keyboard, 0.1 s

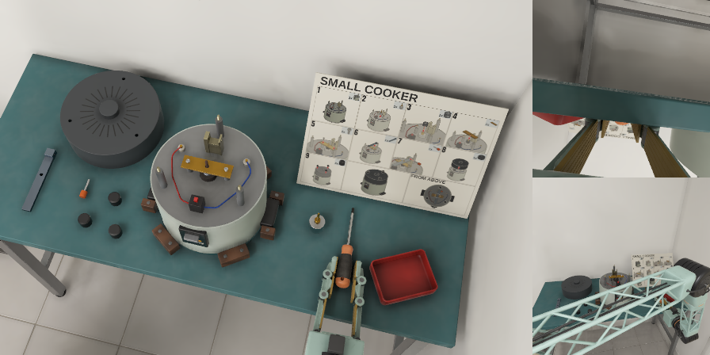R 185 1382 434, 19 7 98, -98 0 19, 42. Base. Camera 2141, 0 90 44, 100 0 0

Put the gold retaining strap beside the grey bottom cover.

> r10 z5
